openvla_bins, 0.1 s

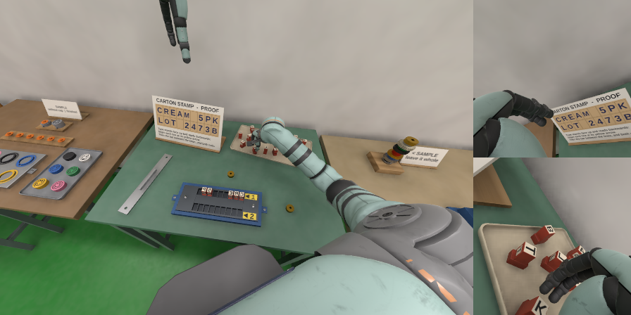R 87 -52 724, -2 63 77, -18 -76 62, 26, tips 13 20 105, 20 58 105, 6 59 105. L -104 -206 295, -3 63 78, 39 72 -57, 81, tips 13 10 103, 20 -89 104, 5 -89 105. Base. Head -23 47. Camera 571, 3 -63 -77

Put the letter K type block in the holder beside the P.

128 129 129 128 128 128 83 128 128 128 128 128 128 128 128 128 128 128 128 128 128 128 255 128 128 128 128 128 128 128 128 128 128 128 128 128 128
